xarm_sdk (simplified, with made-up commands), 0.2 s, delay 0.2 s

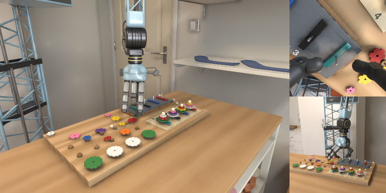R 611 -2 67, -1 -6 -100, 27 -96 5, 49, tips 0 -37 160, 30 124 157, 0 35 162, -30 124 157. Camera 895 -757 373, -28 90 -32, 95 30 -1
arm.set_servo_cartesian([610.7, -2.2, 66.6, 177.0, 1.3, 15.4])
arm.set_gripper_position(273)
arm.move_thumb(0.0, -37.1, 159.7)
arm.move_index(30.3, 124.4, 157.2)
arm.move_middle(0.0, 35.1, 161.7)
arm.move_ring(-30.3, 124.4, 157.2)

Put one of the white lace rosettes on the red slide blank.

arm.set_servo_cartesian([620.1, -58.2, 92.0, 177.6, 1.1, 23.6])
arm.set_gripper_position(275)
arm.move_thumb(0.0, -37.8, 160.2)
arm.move_index(30.3, 124.1, 157.5)
arm.move_middle(0.0, 35.5, 161.8)
arm.move_ring(-30.3, 124.1, 157.5)
